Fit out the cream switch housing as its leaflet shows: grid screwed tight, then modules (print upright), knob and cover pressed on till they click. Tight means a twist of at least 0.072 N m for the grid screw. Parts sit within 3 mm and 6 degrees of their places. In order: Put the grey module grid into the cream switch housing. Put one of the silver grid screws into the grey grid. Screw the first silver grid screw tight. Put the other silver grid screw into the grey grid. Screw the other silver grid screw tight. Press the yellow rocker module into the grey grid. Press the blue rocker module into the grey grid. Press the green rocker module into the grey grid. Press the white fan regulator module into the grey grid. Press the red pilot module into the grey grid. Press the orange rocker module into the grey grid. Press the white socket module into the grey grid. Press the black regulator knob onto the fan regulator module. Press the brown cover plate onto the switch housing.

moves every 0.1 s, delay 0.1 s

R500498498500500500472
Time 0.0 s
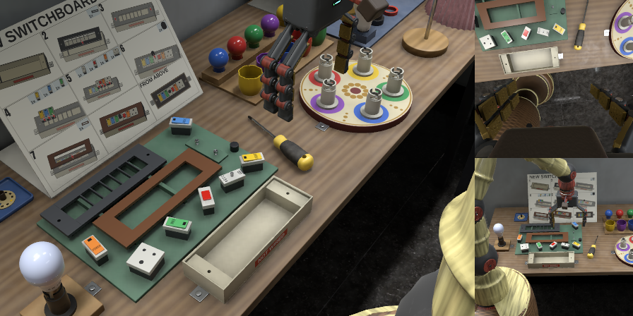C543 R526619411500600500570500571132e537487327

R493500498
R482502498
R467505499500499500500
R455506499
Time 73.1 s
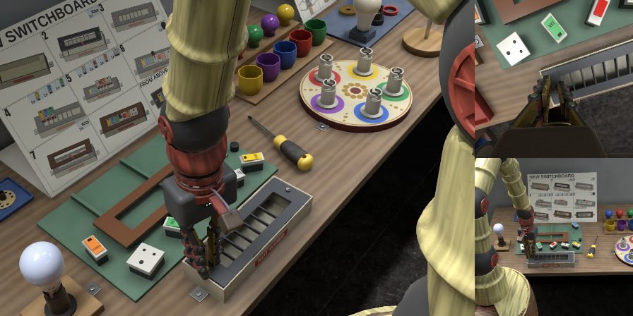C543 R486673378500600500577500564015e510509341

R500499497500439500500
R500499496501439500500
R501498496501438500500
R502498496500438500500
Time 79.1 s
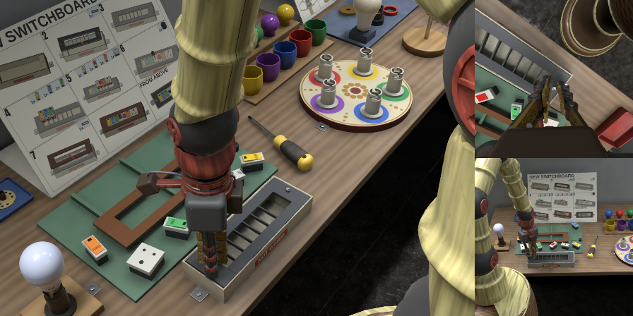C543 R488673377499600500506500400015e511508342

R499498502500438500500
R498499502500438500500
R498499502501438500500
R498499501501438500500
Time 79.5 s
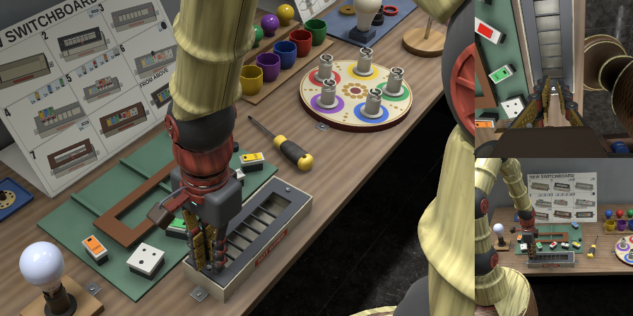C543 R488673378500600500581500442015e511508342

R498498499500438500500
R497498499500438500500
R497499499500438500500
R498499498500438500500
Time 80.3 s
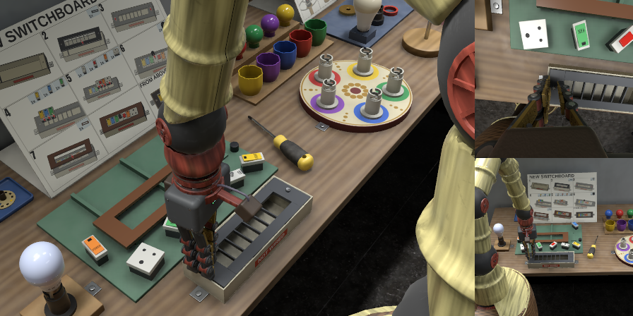C543 R485673377500600501541500591015e509509341

R501499496500438500500
R502499497500438500500
R503499497500438500500
R503498498500438501500
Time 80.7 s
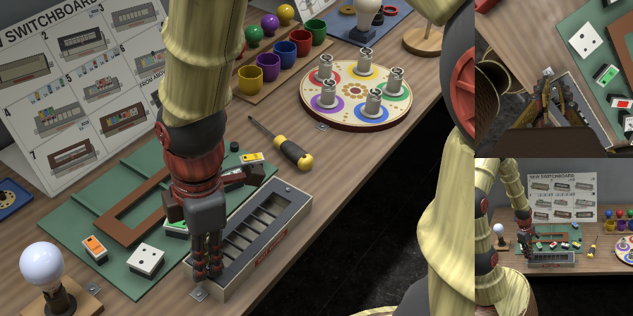C543 R485673376500600501455500589015e509508341

R503498498500438501500
R504499498501440500500
R504499498501450500500
R503499499500462500500
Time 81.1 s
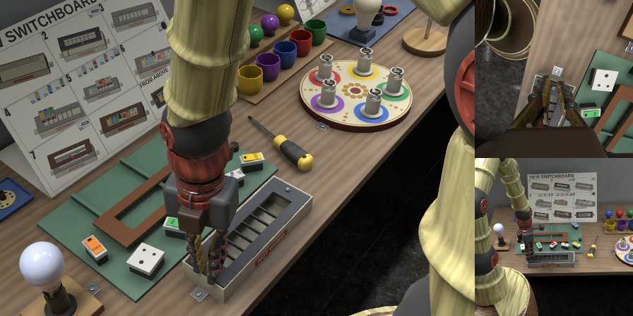C543 R486673375499600501403499523015e510508340

R502499500500476500500
R501499500500486500493
R501499499500490500500
R501499499500492500500
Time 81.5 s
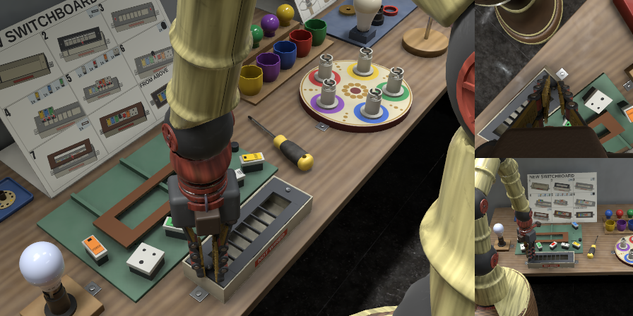C543 R487673375499600501401499483015e510508340

R502499499500495500500
hold
R501498500
R501498500500500500497
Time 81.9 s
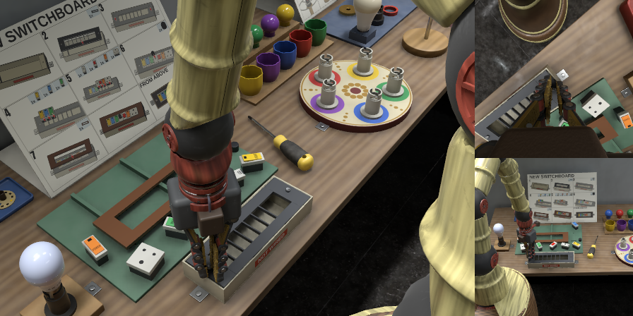C543 R487674375499600501403499475009e510508340

hold
hold
R500498500500523500500
R498498500500546500500
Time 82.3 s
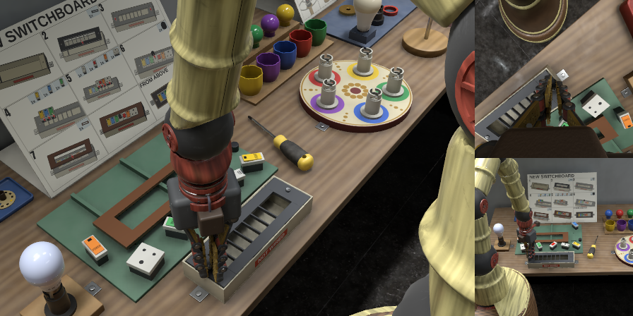C543 R487674375499600501403499475007e510508340

R498498500500558500500
R498498501500559500500
R498498502500559500500
R499498502500558501500
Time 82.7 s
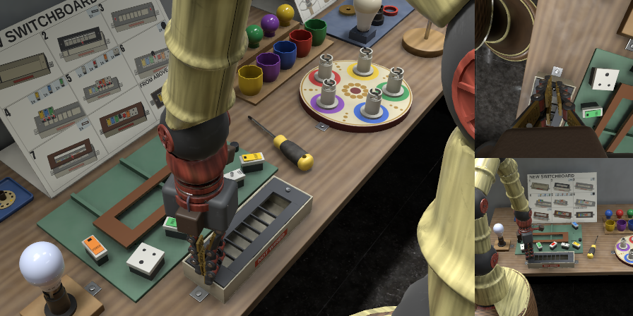C543 R486674375500600501411499546007e509508341

R499498502500558501500
R500498503500558500500
R500498503500558500500
R501498503500558500500
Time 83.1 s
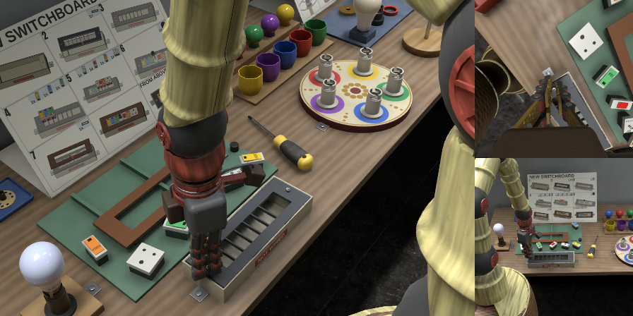C543 R485674376499600501474499597007e509508341

R502498503500559500500
R502498503500559500500
R503498502500558500500
R503498502500558500500
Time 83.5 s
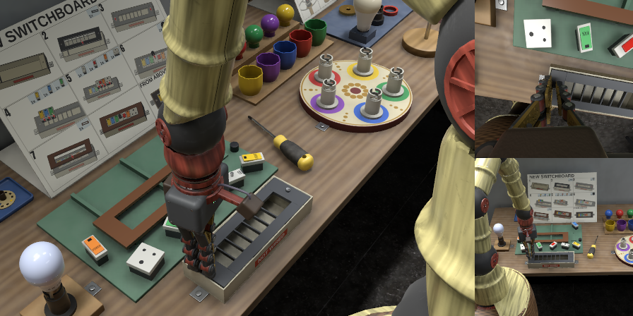C543 R485674378500600500554500584007e509509342

R504498501500558500500
R504498500500558500500
R504498500500558500500
R504498499500558500500
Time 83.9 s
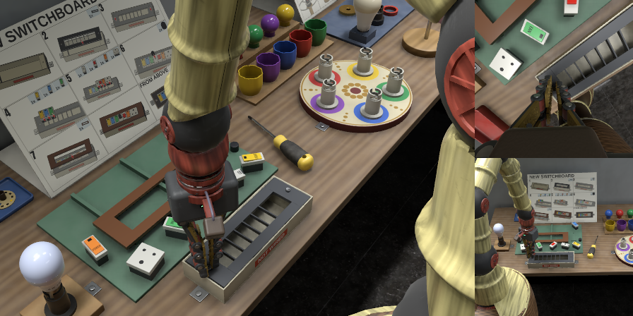C543 R486674378499600500599501517007e510509342

R504498498500558500500
R503498498500558500500
R503498497499558500500
R503498497499559500500
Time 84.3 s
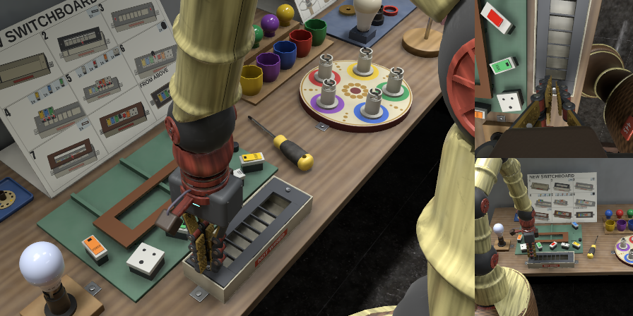C543 R488674378499600501579501439007e511508342

R502498497500559500500
R501498496500558500500
R500498496500558500500
R500498497500557500500
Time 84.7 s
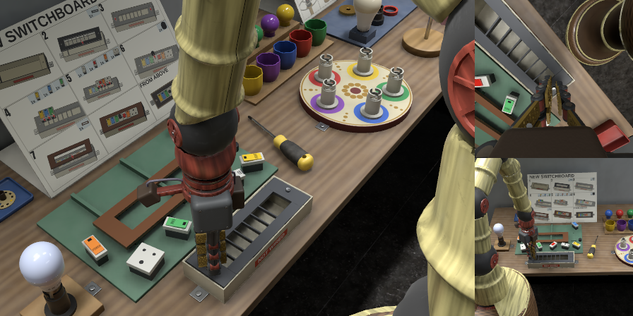C543 R488674377499600501508501400007e511508342

R500498497500550500500
R500498498500540500507
R500498499499523501500
R500497499499509501500
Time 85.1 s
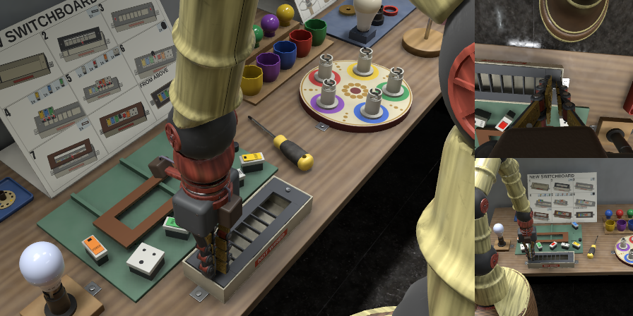C543 R488674376500600501441501419007e510508341

hold
hold
R501499499
R501499500501496500500
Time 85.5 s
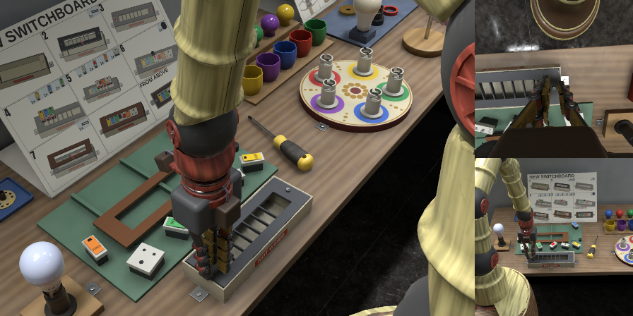C543 R488673376499600500435499424015e511508341

R501499501501475500500
R501498502500452500500
R500498502500440500500
R499498502500438500500
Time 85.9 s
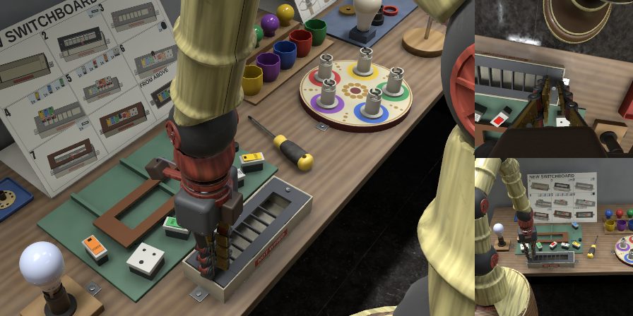C543 R488673376499600501463500407015e511508341

R499499501500438500500
R499499501500438500500
R499499500501438500500
R499498499501438500500
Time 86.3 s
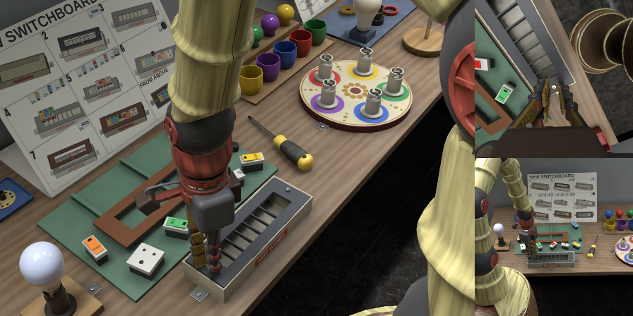C543 R487673377499600500549500413015e510508342

R500498498500438500500
R500498498500437500500
R501499498500437500500
R501499498500438500500
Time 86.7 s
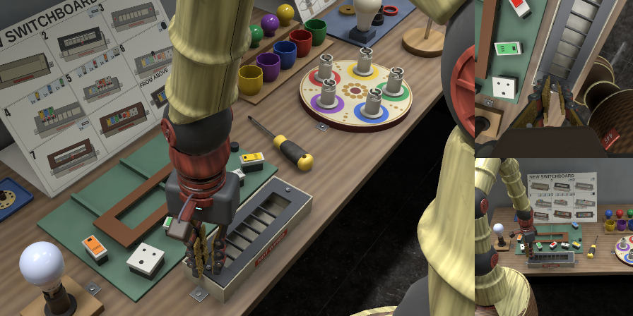C543 R487673377500600500599501483015e510508341

R502499499500438500500
R503498499500438500500
R504498500500438500500
R503498500500438500500
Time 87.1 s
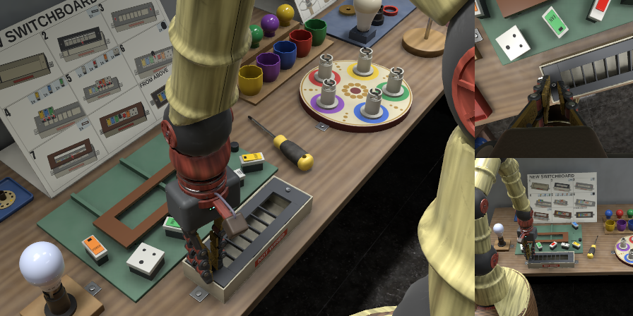C543 R487673376500600500575500566015e510508341

R503499501501438500500
R503499502501439500500
R502499502500449500500
R501500502500462500500
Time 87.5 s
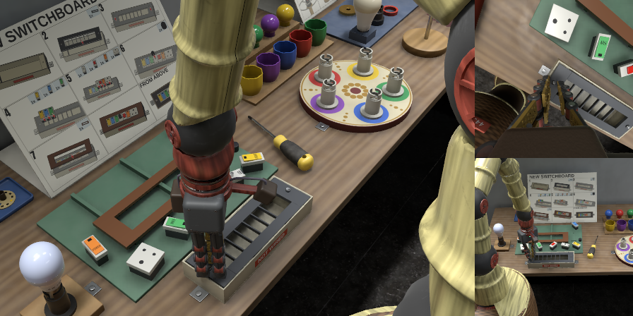C543 R488673377500600501497499600015e511508341

R500500501500476500500
R500499500500486500486
R501499500500490500500
R501499500500492500500
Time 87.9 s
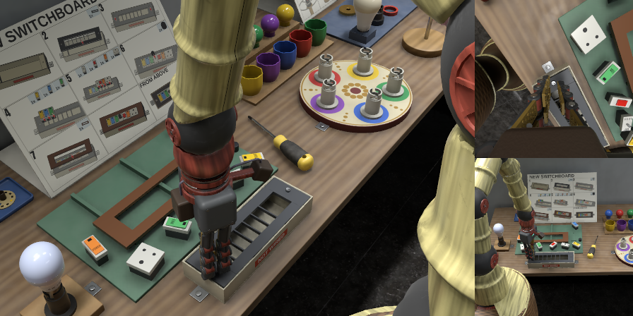C543 R488674377500600501458499591015e511508342

R501499500500495500500
hold
hold
hold
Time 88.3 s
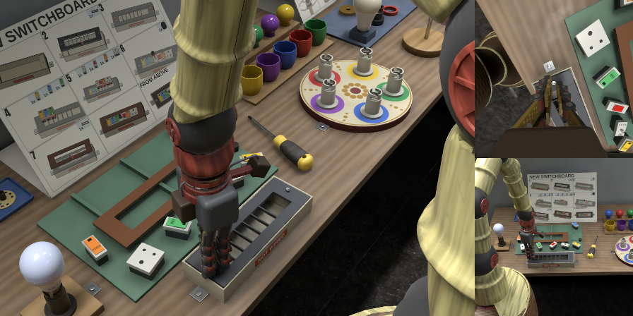C543 R488674377500600500451500587008e511508342

hold
hold
hold
hold
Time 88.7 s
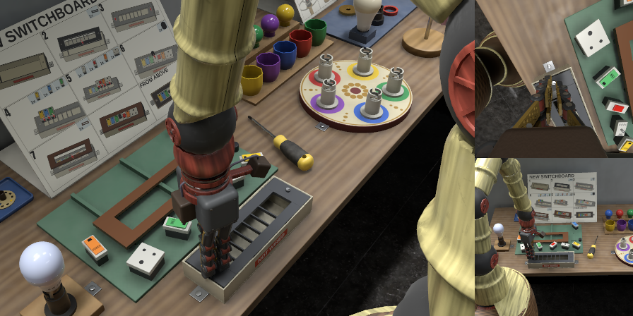C543 R488674377500600500451499587007e511508342

R501498498501522500500
R501498497501544500500
R501498496500554500500
R500498496500555501500
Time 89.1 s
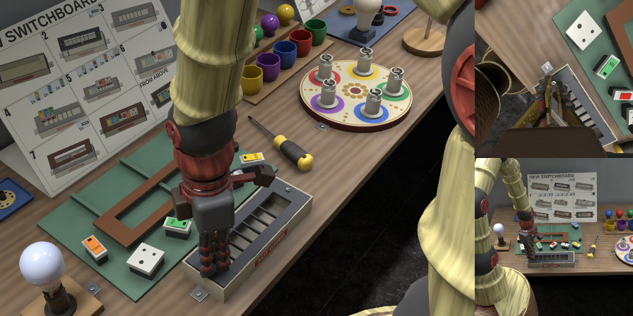C543 R488674377500600501479499598007e511508341

R500498497500556501500
R499498497500556501500
R499498497499555500500
R498498498500555501500
